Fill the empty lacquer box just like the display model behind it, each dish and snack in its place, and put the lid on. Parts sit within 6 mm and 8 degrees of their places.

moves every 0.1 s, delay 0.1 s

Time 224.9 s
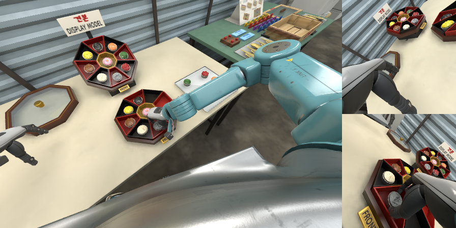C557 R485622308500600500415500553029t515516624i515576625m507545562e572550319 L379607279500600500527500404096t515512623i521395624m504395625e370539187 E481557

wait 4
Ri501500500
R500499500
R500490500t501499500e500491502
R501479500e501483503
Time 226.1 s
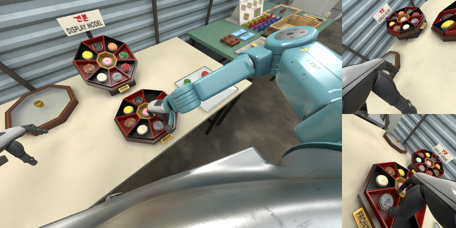C557 R487611311500600500417500555030t515516624i516577625m507544566e575542319 L379606279500600500527500404096t515512623i521395624m504395625e370539187 E481557

R532503543500515500500t500498500i500502500m500500505e530497490
R533503545500515500500e527497489
R533503545500515500500
R532503544500515500500
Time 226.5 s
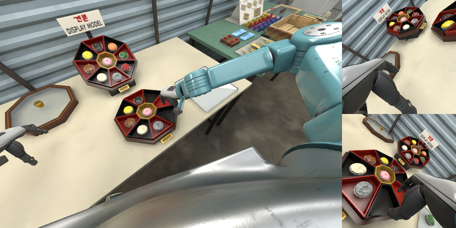C557 R500611328500600500430500571034t515513624i515581625m507543574e587540315 L379606279500600500527500404096t515512623i521395624m504395625e370539187 E481557

R532503544500515500500
R532503544500516500500
R533503544500516499500e508496496
R533503544500515499500
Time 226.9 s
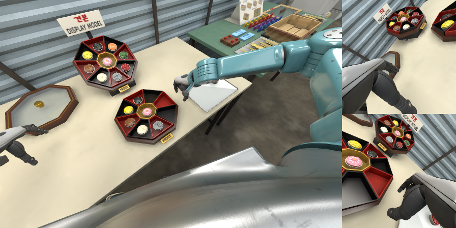C557 R514612348499600500448500585034t515513624i515581625m507543574e595540311 L379607279500600500527500404096t515512623i521395624m504395625e370539187 E481557

R532503545501515500500
R532503544501515500500
R532503544501515500500
R532503544501515500500
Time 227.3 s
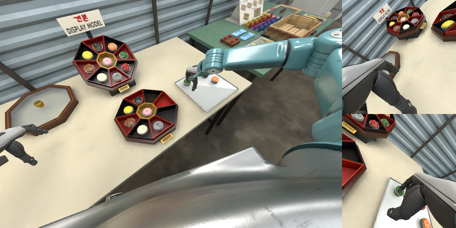C557 R528613367500600500468500595034t515513624i515581625m507543574e596539311 L379606279500600500527500404096t515512623i521395624m504395625e370539187 E481557

R533503544500516500500e490500506
R532503544500516500500
R531502544501515499500
R531503542501514499500
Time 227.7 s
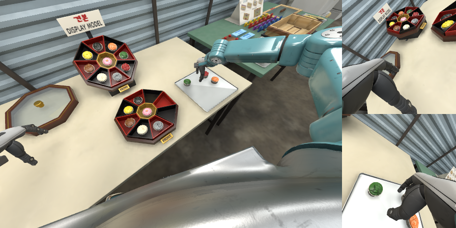C557 R542614386499600499491501600034t515513624i515581625m507543574e593540313 L379606279500600500527500404096t515512623i521395624m504395625e370539187 E481557

R524502533501511500500
R516502523501508500500
R509501513501505499500
R505500507
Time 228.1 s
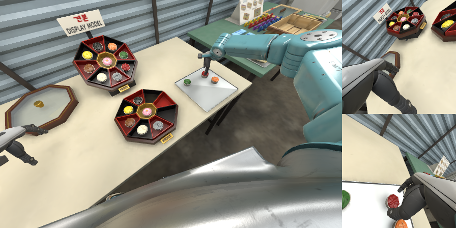C557 R553616400499600500508500600034t515513624i515581625m507543574e585543316 L379606279500600500527500404096t515512623i521395624m504395625e370539187 E481557

R502500503500501500500
hold
R500500501
hold
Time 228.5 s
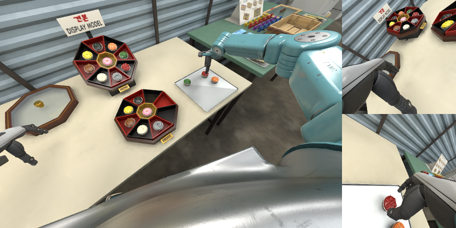C557 R554615402500600500511500599034t515513624i515581625m507543574e584544316 L379606279500600500527500404096t515512623i521395624m504395625e370539187 E481557

hold
hold
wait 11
R502508500500501500500
R503515500500502500500
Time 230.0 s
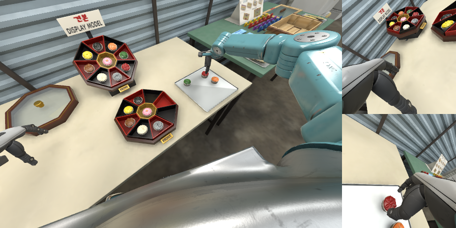C557 R554616402500600500511500599034t515513624i515581625m507543574e584544316 L379606279500600500527500404096t515512623i521395624m504395625e370539187 E481557

R502518500
R501517500t500503500i500497500
R500513500t500506500i500495500
R500508500i500495500
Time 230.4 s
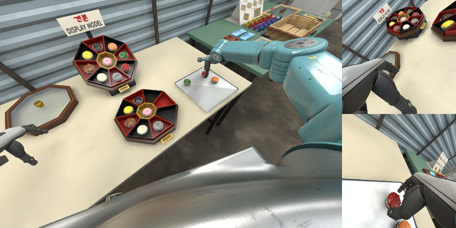C557 R555623402500600500512500599032t515514624i515579625m507543574e582548317 L379606279500600500527500404096t515512623i521395624m504395625e370539187 E481557

Rt500504500i500495500
Rt500501500i500498500
Rt501504499i501495499m500500499
R500502500t501509499i501491499m500500497
Rt501510499i501490499e499497500
Rt501511499i501489499m500500497
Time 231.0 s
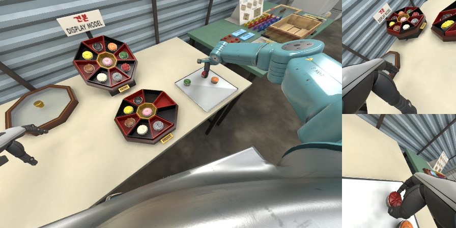C557 R555624402500600500512500599027t515517624i515575625m507543573e581549317 L379606279500600500527500404096t515512623i521395624m504395625e370539187 E481557

R500501500i501489498m500500497
Rm500500497
Rm500500497
hold
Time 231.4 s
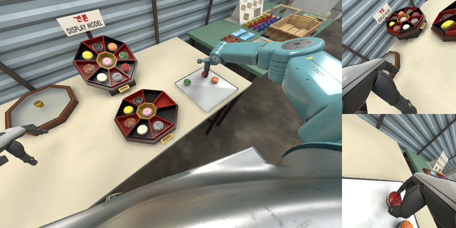C557 R555624402500600500512500599025t515518624i515574625m507543569e581548317 L379606279500600500527500404096t515512623i521395624m504395625e370539187 E481557

R500494500m500500497
R500483500
R499471499m500500497
R497465496500498500500
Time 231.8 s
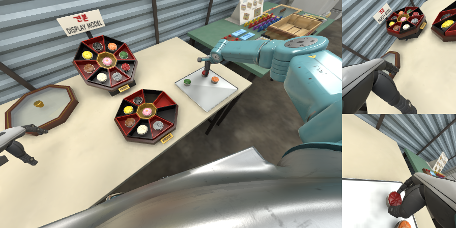C557 R555621402500600500512500599025t515518624i515574625m507543565e582546317 L379606279500600500527500404096t515512623i521395624m504395625e370539186 E481557

R488472485500493500500
R477484471500487500500t500510498m500501499
R471493462500483500500e522490490
R468498458500482500500e518492491
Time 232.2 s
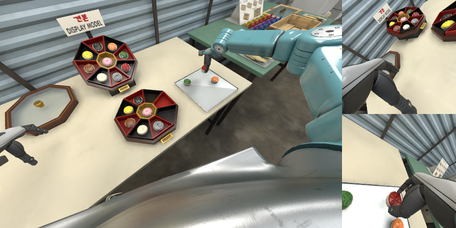C557 R550610396500600500502500600025t515518624i515574625m507544563e590540314 L379606279500600500527500404096t515512623i521395624m504395625e370539187 E481557

R467501457499482500500e513495493
R467502458499481500500e510498494
R467502458499481500500e508499495
R467502457499481501500e505499497
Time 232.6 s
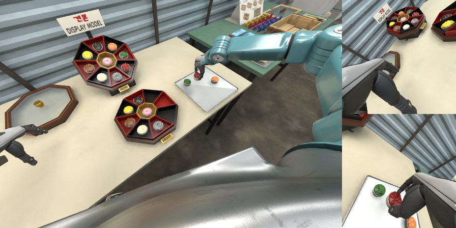C557 R536609378500600501475499597026t515518624i515574625m507544563e596537311 L379606279500600500527500404096t515512623i521395624m504395625e370539187 E481557

R466501458499481501500
R467501458499481500500
R467502457499482500500
R467502458500482500500
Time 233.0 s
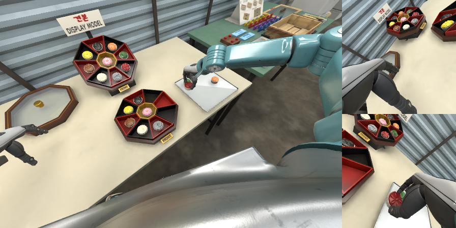C557 R523610362500600501452500588026t515518624i515574625m507544563e597537310 L379606279500600500527500404096t515512623i521395624m504395625e370539187 E481557

R467501458500481500500e490499506
R467501458499481500500e486498508
R467501458499482500500e483499509
R468501459499482500500
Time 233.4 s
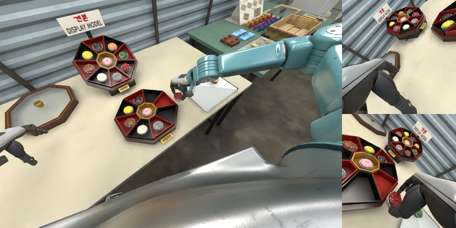C557 R507610341500600501427500568026t515518624i515574625m507544563e593538313 L379606279500600500527500404096t515512623i521395624m504395625e370539187 E481557

R474501467500485501500
R482501477500490501500
R490501486499494500500
R494500492499496500500
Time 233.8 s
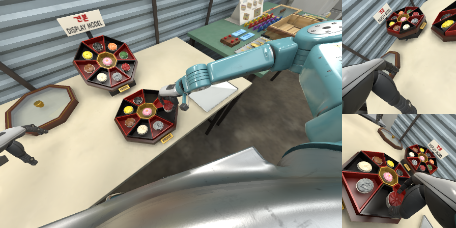C557 R496611327500600501414500551026t515518624i515574625m507544563e586539316 L379606279500600500527500404096t515512623i521395624m504395625e370539187 E481557

hold
R499500499
hold
hold
hold
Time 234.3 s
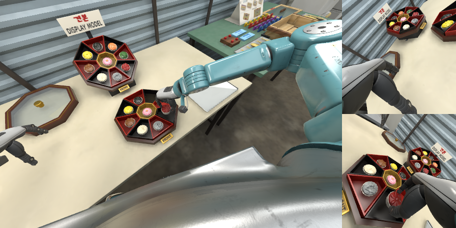C557 R494611325500600500412500548026t515518624i515574625m507544563e585539316 L379606279500600500527500404096t515512623i521395624m504395625e370539187 E481557

hold
hold
Rt502510499i501491499m500501500
hold
hold
Rt501512498i501489498
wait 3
R500505500
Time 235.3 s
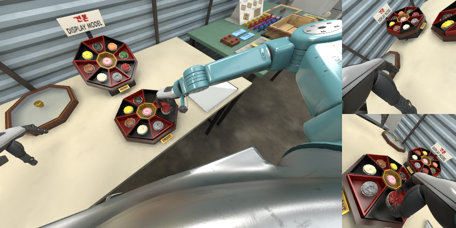C557 R494611325500600500412500548026t516519624i515574625m507545563e585539316 L379606279500600500527500404096t515512623i521395624m504395625e370539187 E481557

R500510501
R500513501
R500513500
R500513500
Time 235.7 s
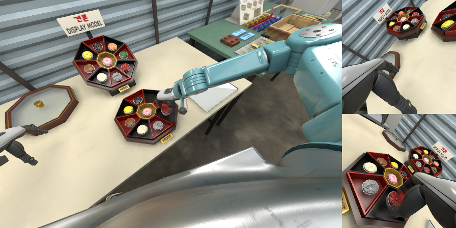C557 R494615325500600500412500548026t516519624i515574625m507545563e584541316 L379606279500600500527500404096t515512623i521395624m504395625e370539187 E481557

R500513500
R500513500
R500512500t500509499i501491499
R500507500t500503500i500497500
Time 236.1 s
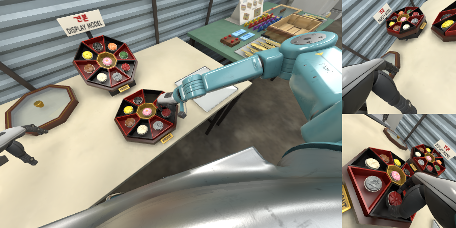C557 R494620325500600500412500548026t516519624i515574625m507545563e584545316 L379606279500600500527500404096t515512623i521395624m504395625e370539187 E481557

Rt500499500i500501500e498498501
Rt500499500i500501500
Rt500499500i500502500
Rt500499500
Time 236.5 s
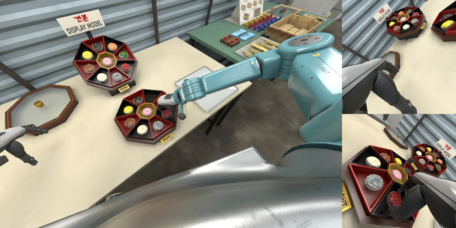C557 R494622325500600500412500548028t515517624i515576626m507545563e583545316 L379606279500600500527500404096t515512623i521395624m504395625e370539187 E481557

hold
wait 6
R500490500
R501479501
R503471505500502500500m500499503
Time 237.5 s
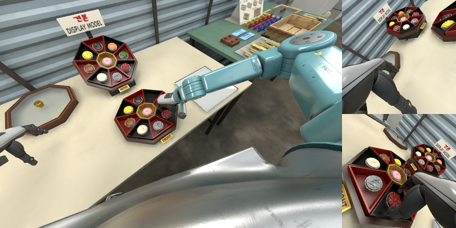C557 R494619325500600500412500548030t515516624i515577626m507545563e583544316 L379606279500600500527500404096t515512623i521395624m504395625e370539187 E481557

R506471511500505500500t500498500i500502500m500498507
R512483523500510500500t500497500i500504500m500498507
R517496535500515500500t500497500m500500506
R520503540500518500500m500500505e507499497
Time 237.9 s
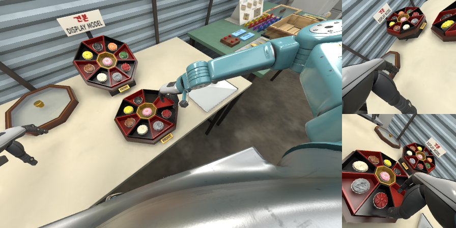C557 R498610332500600500418500558032t515514624i515580626m507543570e587538315 L379606279500600500527500404096t515512623i521395624m504395625e370539187 E481557

R521505540500518500500
R521505540500518500500
R521504540500518500500
R521504540501518500500
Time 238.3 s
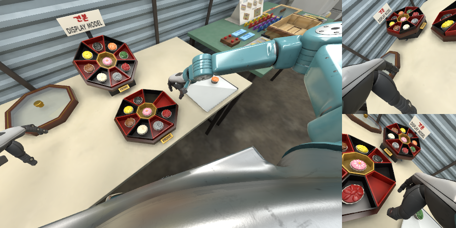C557 R507612350499600499437500577034t515513624i515581626m507543574e590539314 L379606279500600500527500404096t515512623i521395624m504395625e370539187 E481557

R521505541501518499500
R520505540500518499500e493501503
R520504540500518500500e491500504
R520504539501518500500
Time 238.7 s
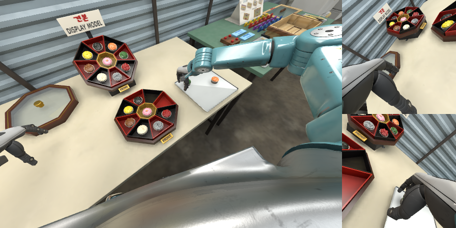C557 R515614365500600499457501590034t515513624i515581626m507543574e589540315 L379606279500600500527500404096t515512623i521395624m504395625e370539187 E481557

R519504537501517500500
R514503529501513500500
R510502519501509499500
R506501510500505499500
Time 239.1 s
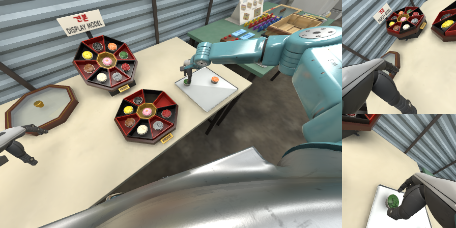C557 R523615381500600500481500598034t515513624i515581626m507543574e585542316 L379606279500600500527500404096t515512623i521395624m504395625e370539187 E481557

R503500505500502500500
R501500503
hold
hold
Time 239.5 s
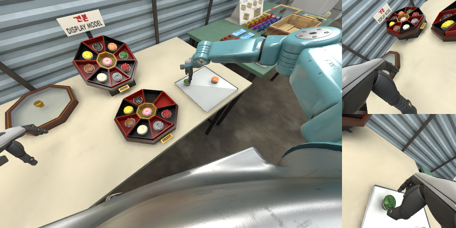C557 R525615383500600500484500599034t515513624i515581626m507543574e583542317 L379606279500600500527500404096t515512623i521395624m504395625e370539187 E481557

hold
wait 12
R501507501500501500500
R501515503500502500500
R500519502
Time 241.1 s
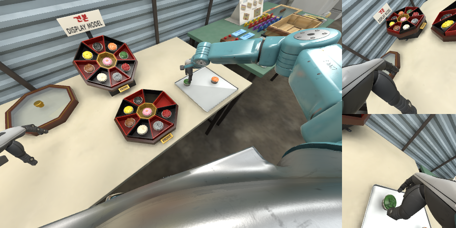C557 R525618384500600500485500599034t515513624i515581626m507543574e583543317 L379606279500600500527500404096t515512623i521395624m504395625e370539187 E481557

R500517501t500503500i500497500
R500512500t500506500i500495500
R501508500
R500504500t500504500i500494500
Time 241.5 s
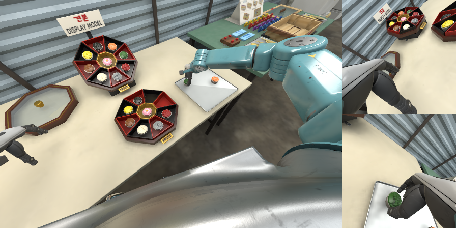C557 R525624384500600500486500599030t515516624i515578626m507543574e581547317 L379606279500600500527500404096t515512623i521395624m504395625e370539187 E481557

Rt499500500i500498500
Rt500504499i501495499
Rt500509499i501491499m500500497
Rt501511498i501489498
